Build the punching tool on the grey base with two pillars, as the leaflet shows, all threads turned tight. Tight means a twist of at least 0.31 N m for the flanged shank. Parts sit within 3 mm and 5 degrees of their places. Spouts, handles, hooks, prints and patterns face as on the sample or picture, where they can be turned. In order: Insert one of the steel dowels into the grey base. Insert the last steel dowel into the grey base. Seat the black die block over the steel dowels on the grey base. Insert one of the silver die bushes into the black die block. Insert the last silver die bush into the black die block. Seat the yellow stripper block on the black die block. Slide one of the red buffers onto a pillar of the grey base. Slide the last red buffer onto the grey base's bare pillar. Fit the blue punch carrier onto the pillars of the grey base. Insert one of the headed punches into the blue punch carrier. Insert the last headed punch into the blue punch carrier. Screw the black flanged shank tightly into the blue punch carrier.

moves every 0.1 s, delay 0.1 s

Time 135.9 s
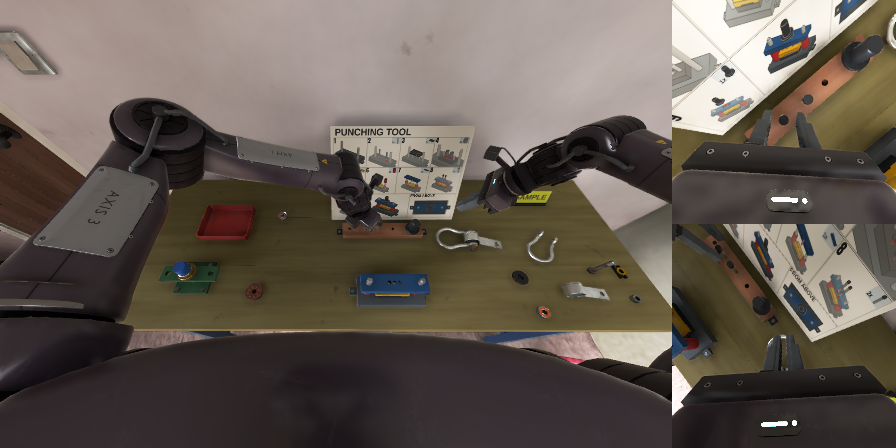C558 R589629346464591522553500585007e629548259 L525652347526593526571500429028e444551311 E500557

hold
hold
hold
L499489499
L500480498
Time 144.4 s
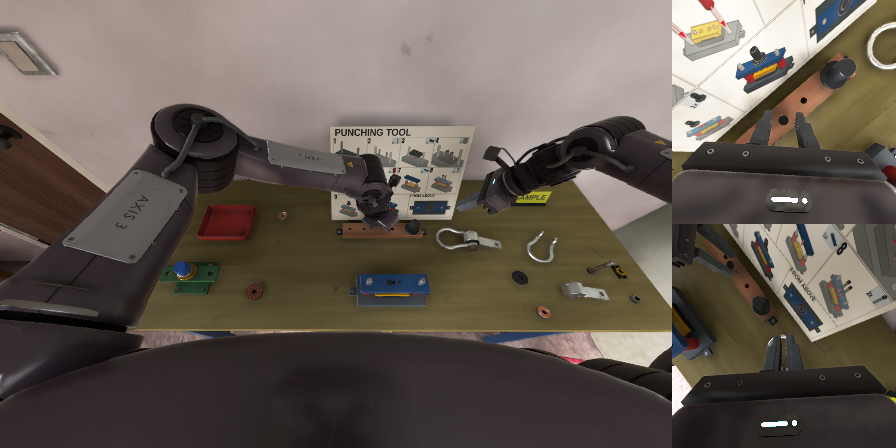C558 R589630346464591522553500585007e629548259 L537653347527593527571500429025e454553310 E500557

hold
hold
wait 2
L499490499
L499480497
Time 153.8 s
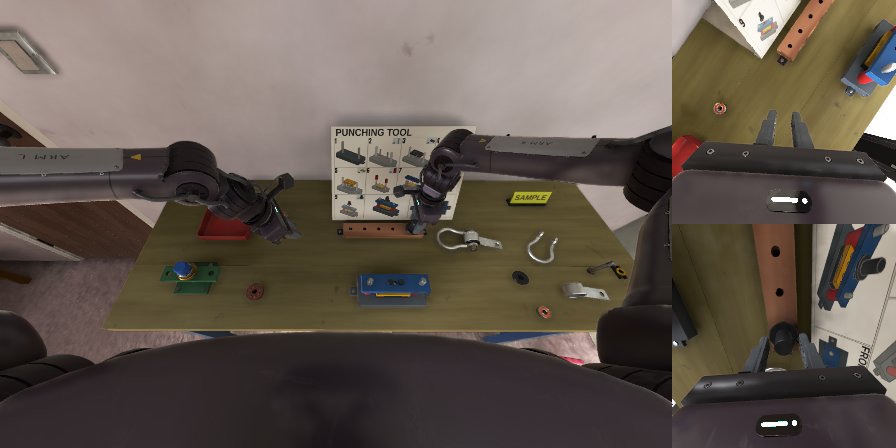C558 R565655346500600500500500600043e604547296 L475630326537590522550500413022e387537281 E500557

hold
R500499499501500500460
R500499499501500500460
R500499499500500500460
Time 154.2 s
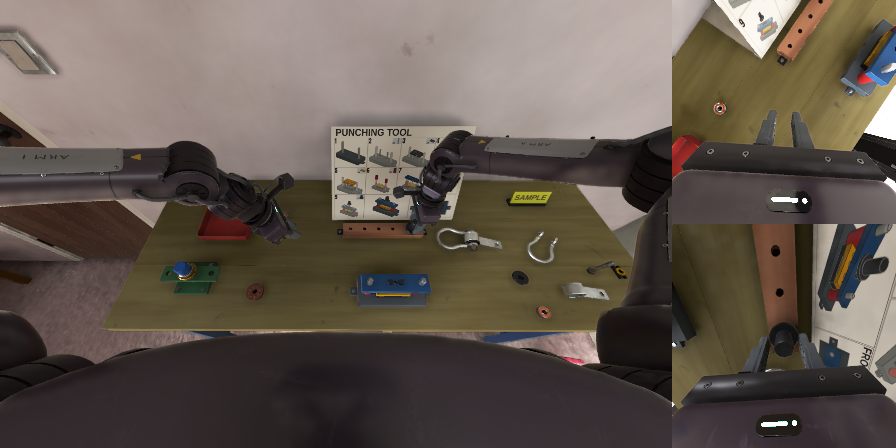C558 R565655346500600500500500600043e604547295 L475630326537590522550500413022e387537281 E500557

hold
R500499499500500500463
hold
hold
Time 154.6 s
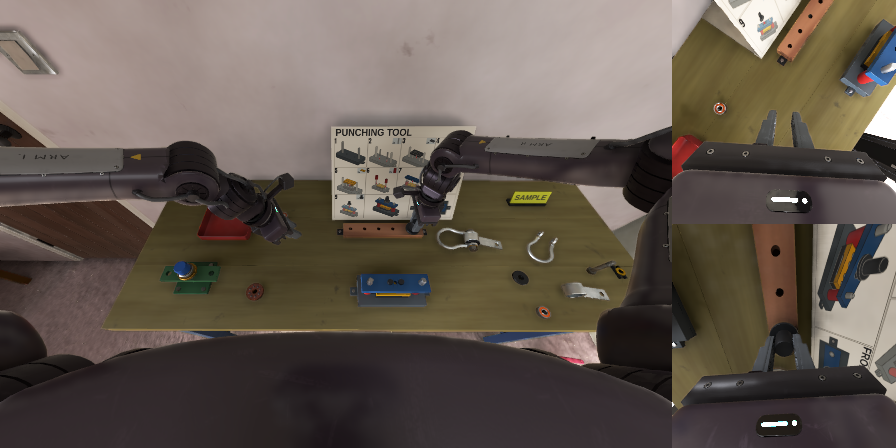C558 R565655347500600500500500600025e604547296 L475630326537590522550500413022e387537281 E500557

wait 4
R500489499
R499479497500499500500
R493474487500494500500
R488473475500488500500
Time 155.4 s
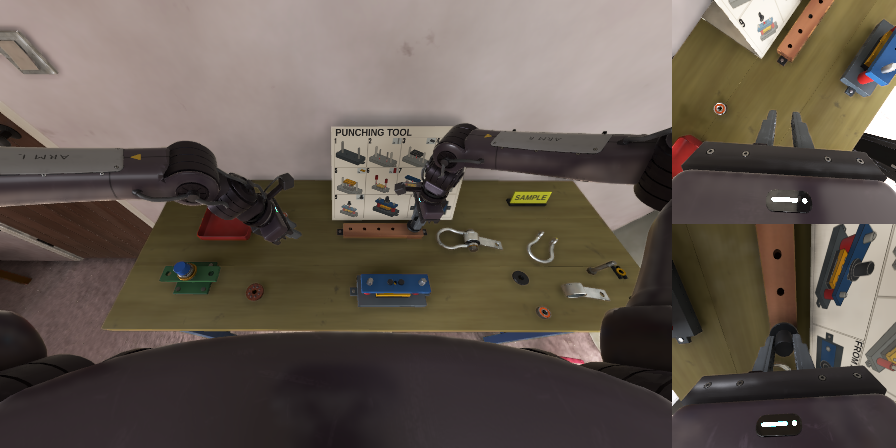C558 R564650345500600500499500600025e605545294 L475630326537590521550500413022e387537281 E500557

R484475466500484500500
R481478459500482500500
R479481456500481500500
R478483456500481500500e502489495
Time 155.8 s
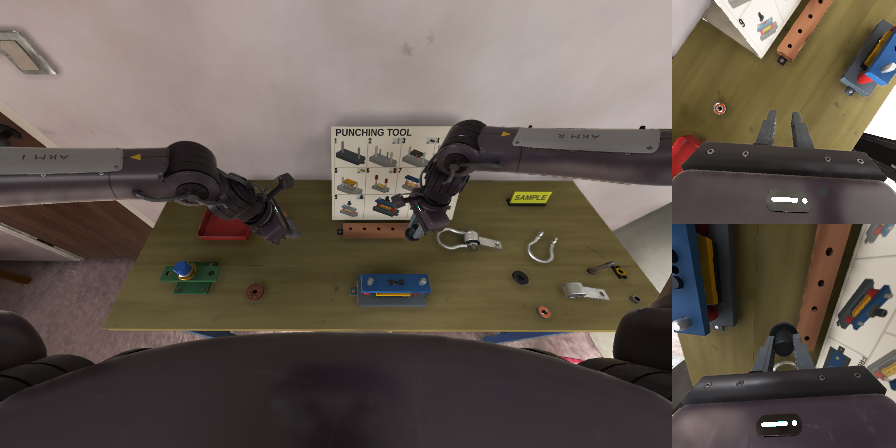C558 R557640330500600501474499597025e609540289 L475630326537590522550500413022e387537281 E500557

R478485456499481500500
R478486456499481500500
R479488456499482500500
R481491458500483500500
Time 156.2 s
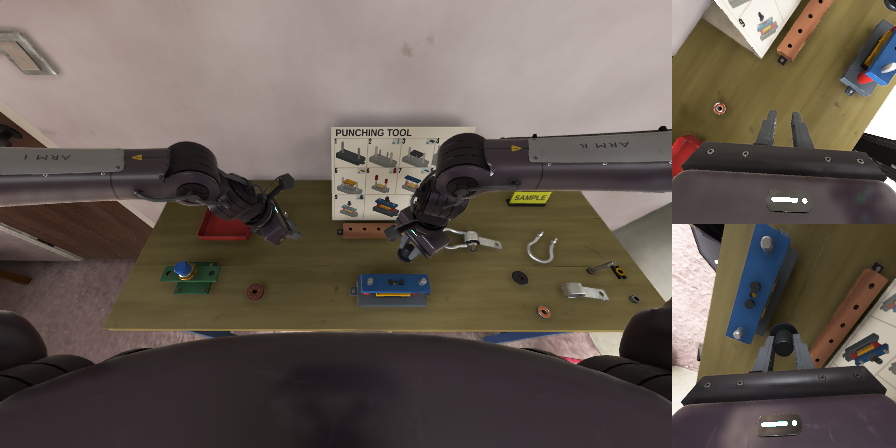C558 R547634311500600500447499585025e611536287 L475630326537590522550500413022e388537281 E500557

R483495465500486500500
R487499473499489500500
R492503483499493500500
R496506492500496501500e494500504
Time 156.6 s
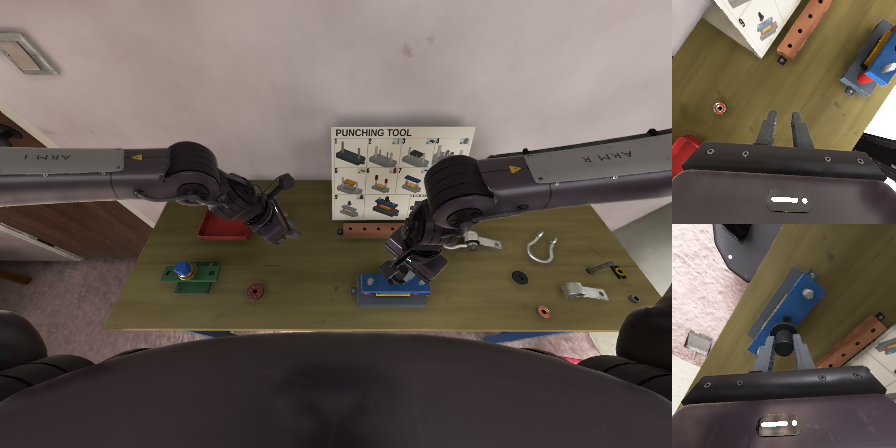C558 R541633298500600500432500573025e608535290 L475630326537590522550500413022e388537282 E500557

R498504496e497499502
hold
R500499499500500500500
hold
hold
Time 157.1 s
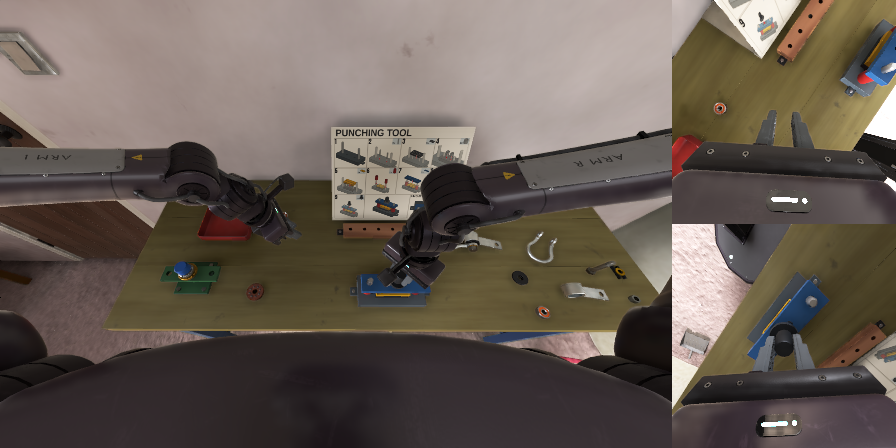C558 R540635297499600500430500571025e607535291 L475630326537590522550500413022e388537281 E500557

R501501499
R501504499
R500505499
R500504499
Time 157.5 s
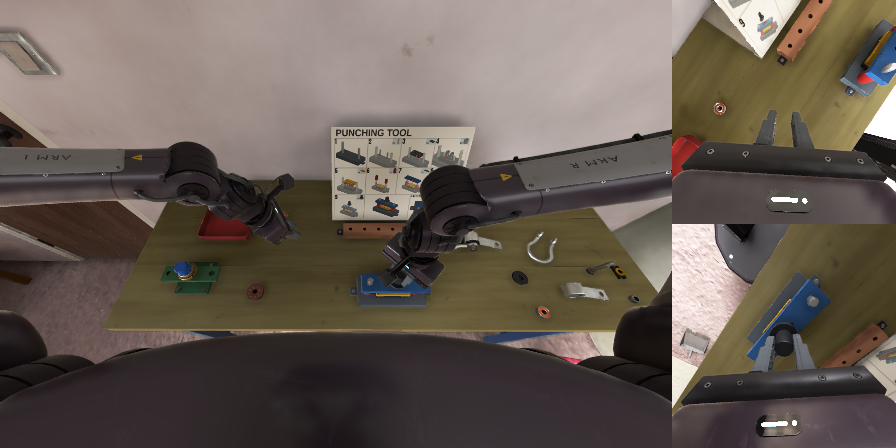C558 R540636297499600500430500571025e607535291 L475630326537590522550500413022e388537281 E500557

R500503499
R501503499
hold
hold
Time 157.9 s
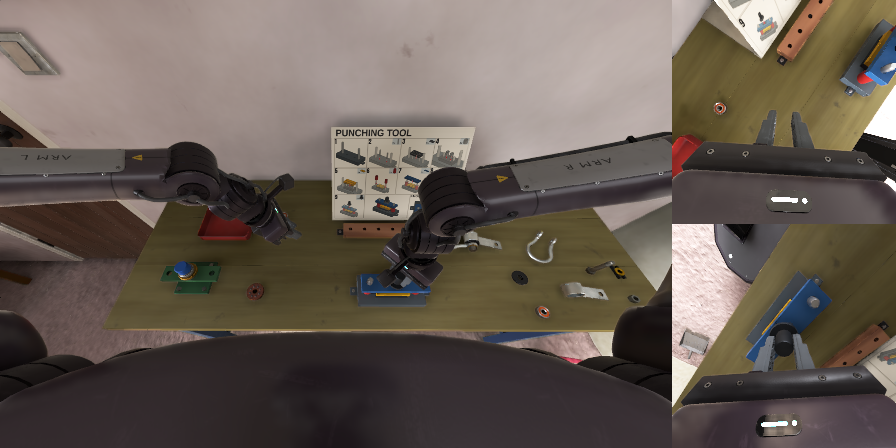C558 R540637297500600500430500571025e606536292 L475630326537590522550500413022e388537282 E500557

R501503499500522500500
R501503499500543500500
R501503499500551500500
R501503499500553500500e500506501
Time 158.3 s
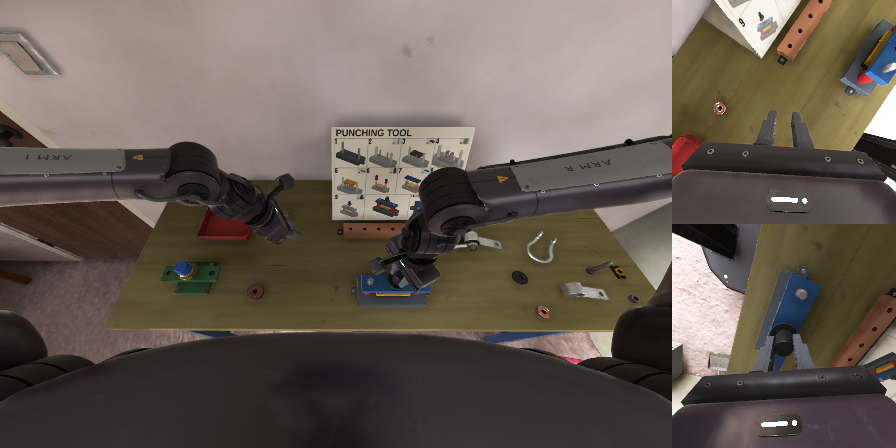C558 R540637297500600500464500593025e607537292 L475630326537590522550500413022e388537282 E500557

R501503499500553500500
R501503499500553500500
R501503499500553500500
R501503498500553500500e499506501
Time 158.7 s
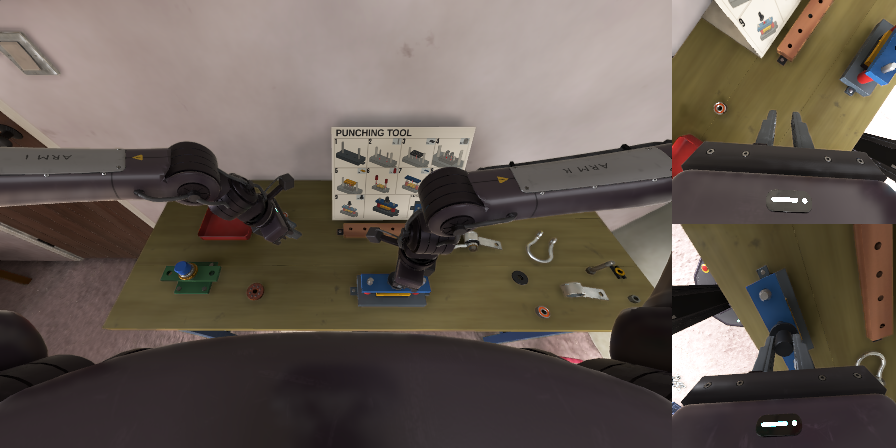C558 R540637297500600500541500591025e608540292 L475630326537590522550500413022e388537282 E500557

R500503498500553500500
R500503498500553500500
R500503498500553500500e499506502
R500503498500552500500
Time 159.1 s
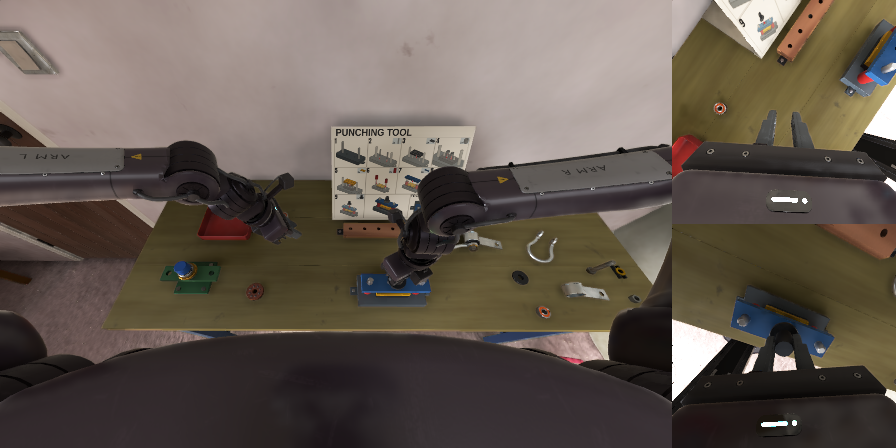C558 R540637297500600500594500535025e608542291 L475630326537590522550500413022e388537281 E500557

R500503498500552500500
R500503498500553500500e497497502
R500503498500553500500e497493502
R500503498500553500500
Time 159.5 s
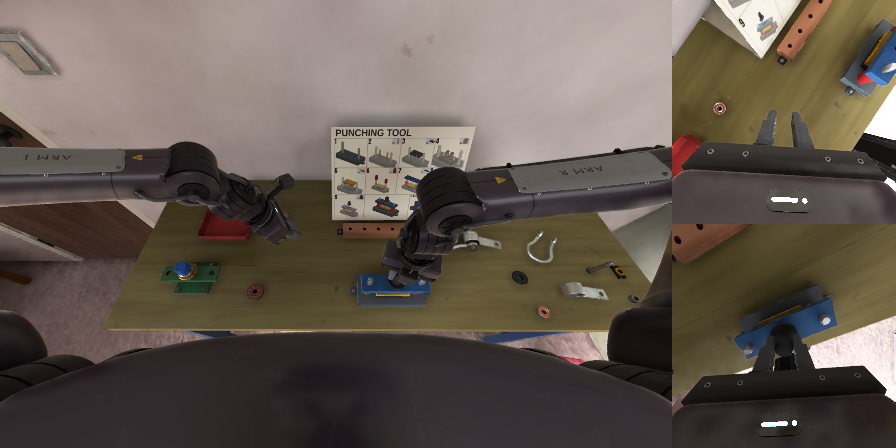C558 R540637297500600500591500459025e608542292 L475630326537590522550500413022e388537282 E500557

R500503499500553500500
R500503499500553500500e501506501
R500503499500553500500
R500503499500552500500e496496502 L500500499
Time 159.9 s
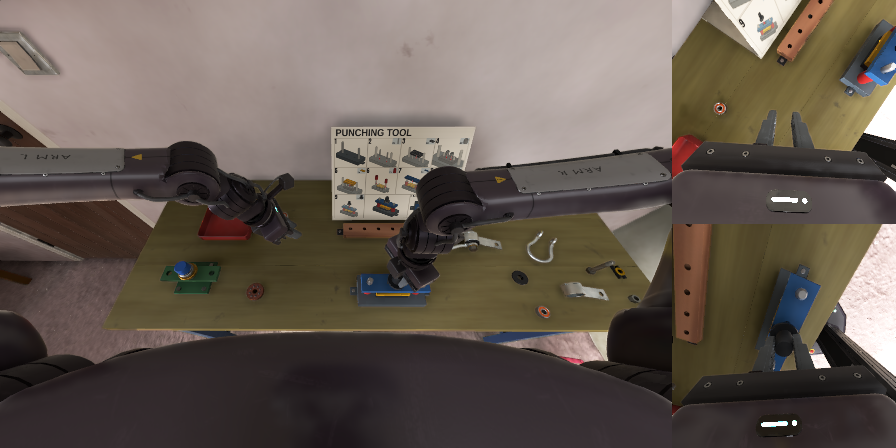C558 R540637297500600500535500406025e608543292 L475630326537590522550500413022e388537282 E500557

R500503499500553500500e496494502
R500503499500553500500
R500503499500553500500
R500503499500553500500e502506500
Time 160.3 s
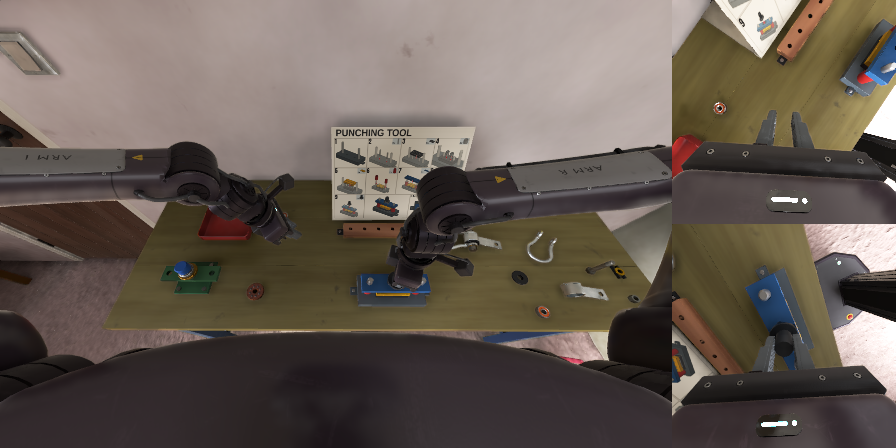C558 R540637297500600500458500409025e608542292 L475630326537590522550500413022e388537282 E500557

R500503499500553500500
R500503499500550500500
R500503499500537500500e501505500
R500503499500524500500
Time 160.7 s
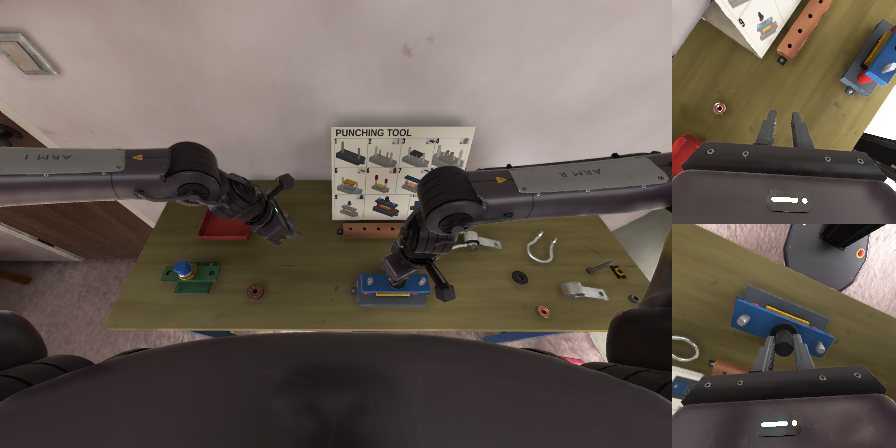C558 R540637297500600500408500461025e609545292 L475630326537590522550500413022e388537282 E500557

R500503499500518500500
R500503499500516500500
R499503499500516500500e504525499
R500504500500513500500e507539494
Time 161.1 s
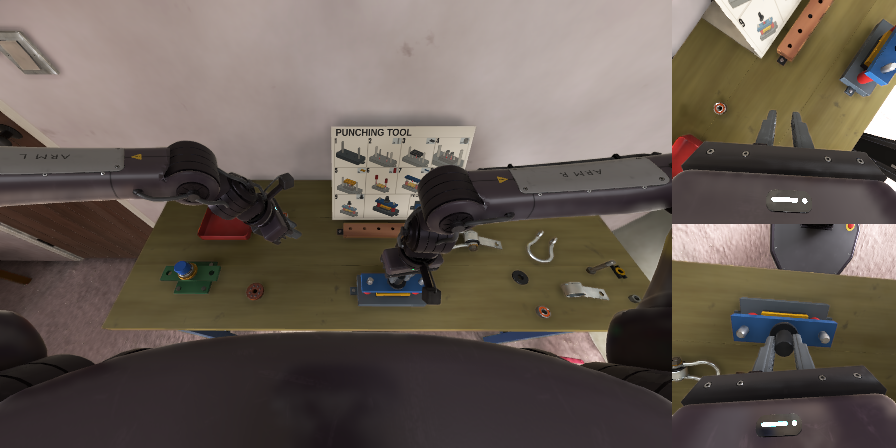C558 R540637297500600500401500487025e609545291 L475630326537590522550500413022e388537282 E500557

R501504500500508501500e505530494
hold
hold
hold
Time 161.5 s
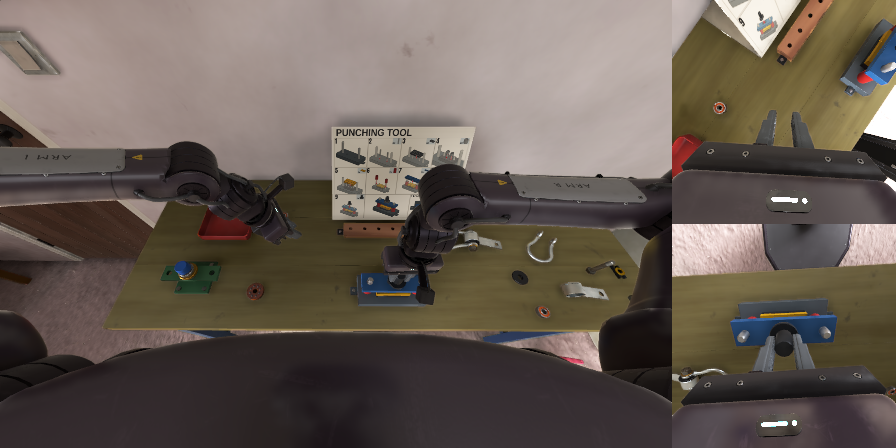C558 R540637297500600500400500497025e611556290 L475630327537590522550500413022e388537282 E500557

hold
R501499500500500500500
hold
hold
hold
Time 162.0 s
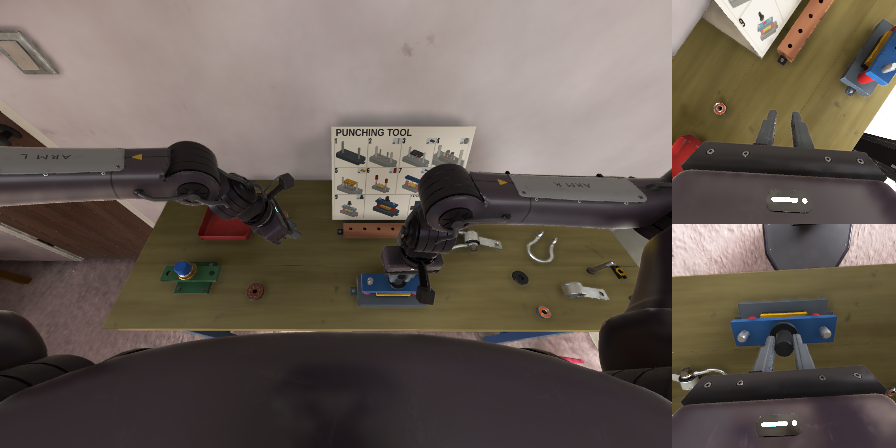C558 R540637297500600499400500497025e611556290 L475630326537590521550500413022e388537281 E500557

R500499499
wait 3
R500499499500500500510
R500499499500500500508
hold
hold
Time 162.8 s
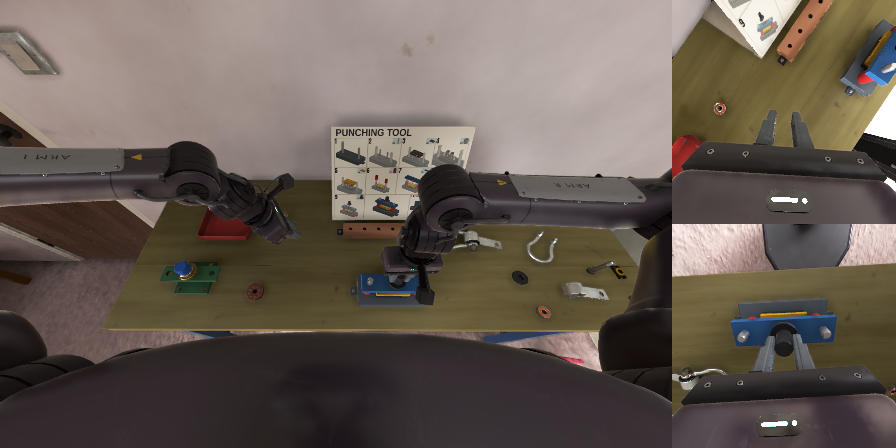C558 R540637297500600499400500497025e611556290 L475630326537590522550500413022e388537281 E500557

hold
hold
R500500498500496500500
R500503499500477501500e499484503
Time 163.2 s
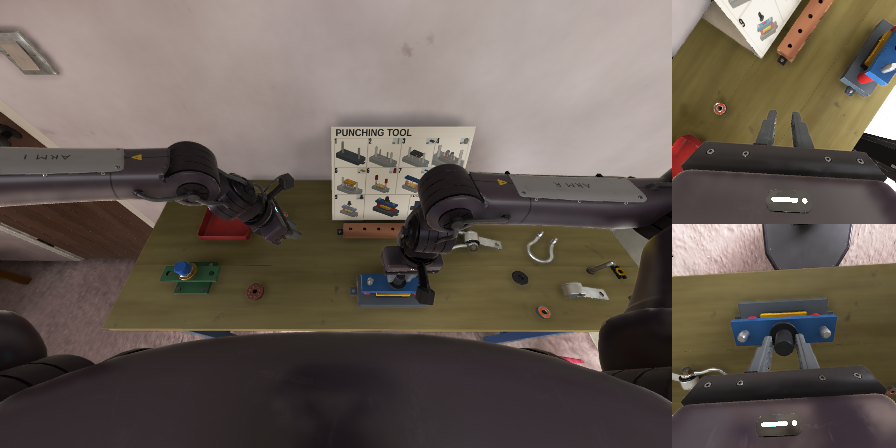C558 R540637297500600499400500497033e611556290 L475630326537590522550500413022e388537281 E500557

R500505499500457501500e494465505
R501502500500448500500e491463506
R501500499500446500500
R501499499500445500500e495490502
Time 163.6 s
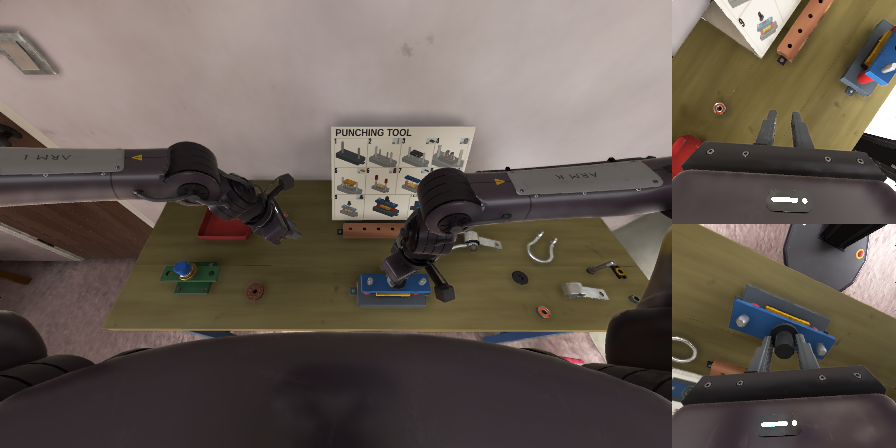C558 R540638297500600499416499446033e609544291 L475630326537590522550500413022e388537281 E500557

R501500498500445500500
R501499499500446500500
R500500499500446500500e498495502
R500500499500446500500
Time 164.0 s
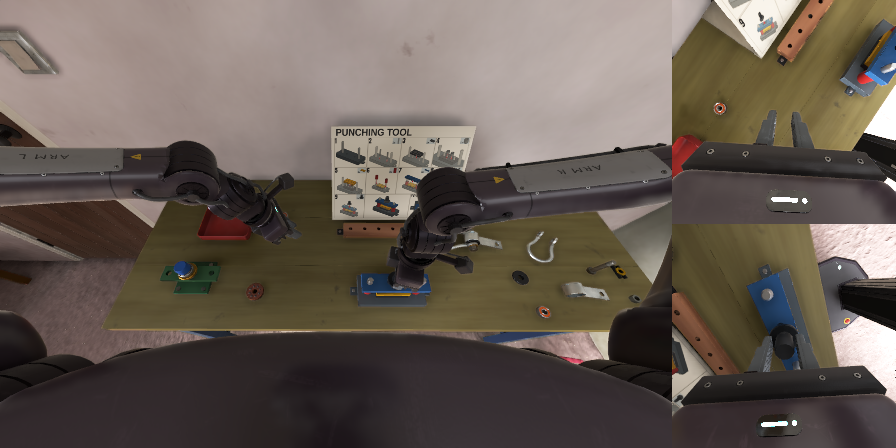C558 R540638297500600499483499401033e608541292 L475630326537590522550500413022e388537281 E500557

R500499499501446500500
R500499499500446500500e496493502
R500500499500445500500
R500500499500445500500
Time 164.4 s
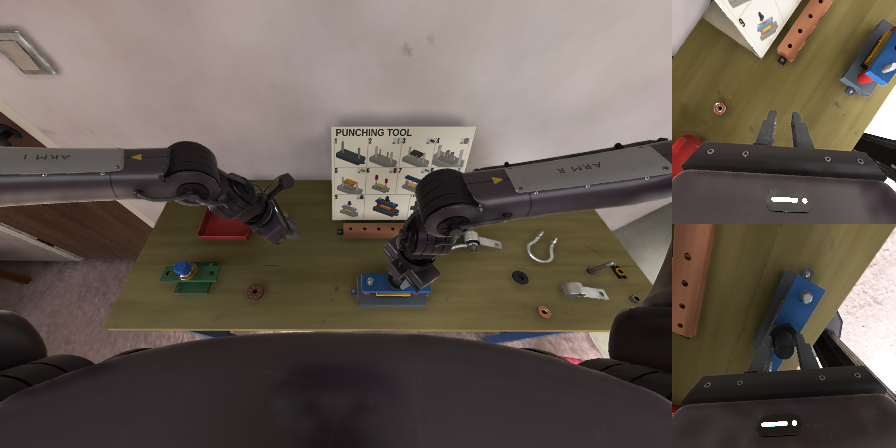C558 R540638297501600499560499420033e606539292 L475630326537590522550500413022e388537281 E500557

R501499499500446500500
R500499499500446500500
R500500499500446500500
R500500499500446501500
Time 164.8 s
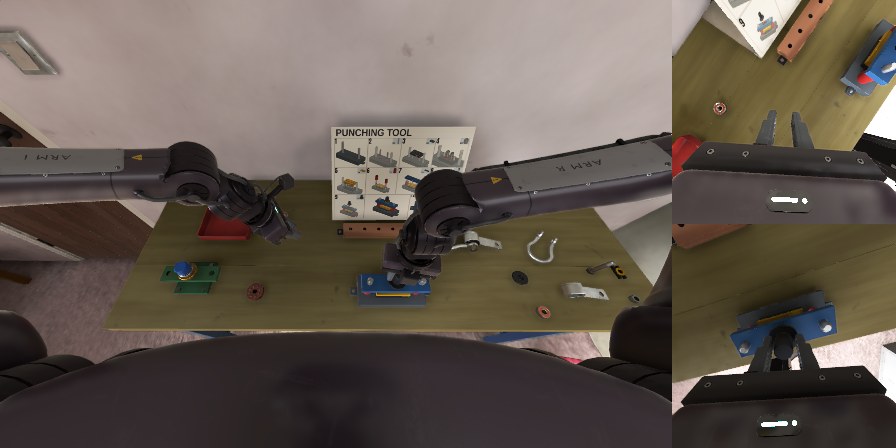C558 R540638297501600500600499491033e606537293 L475630326537590522550500413022e388537281 E500557

R500499499500445501500e500494498
R501499499500445500500
R500499499500446500500
R500500499500446500500e498494500
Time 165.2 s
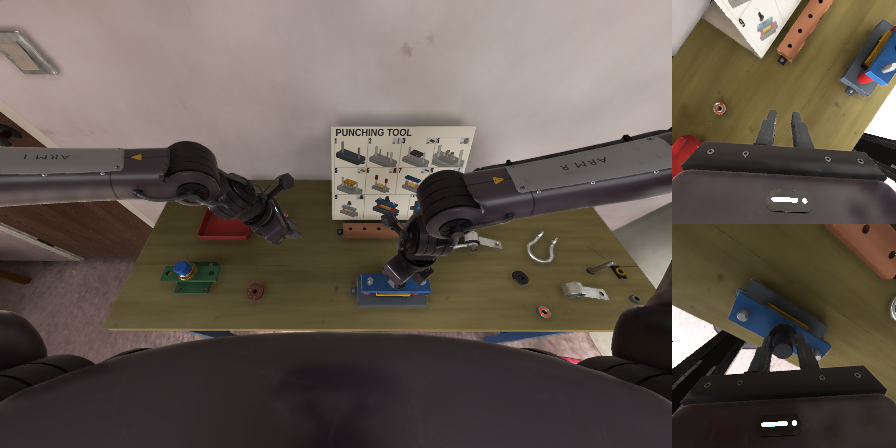C558 R540638297500600501574499567033e605535292 L475630326537590522550500413022e388537281 E500557

R500500499500446500500
R500499499500445500500e501504500
R500499499500445500500
R501500499500446500500
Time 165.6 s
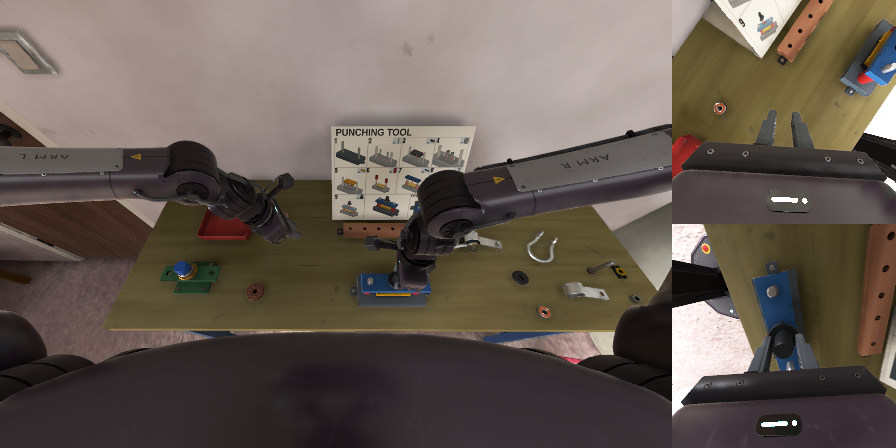C558 R540638297500600501501499600033e605534292 L475630326537590522550500413022e388537281 E500557

R500500499500446500500
R500499499500446500500
R500499499500448500500e497493500
R500500499500463500500
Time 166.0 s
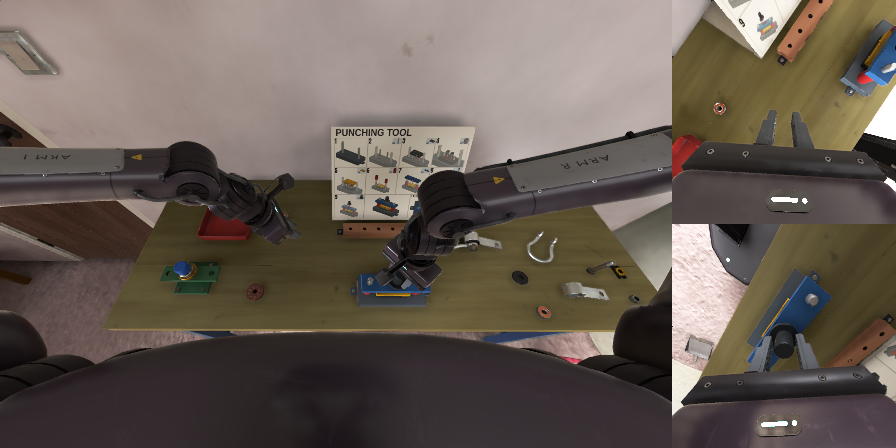C558 R540638297500600500428500569033e605533292 L475630326537590522550500413022e388537281 E500557

R500500499500478500500
R500499499500485500500
R500499499500486500500
R500500499500487500500e496492501
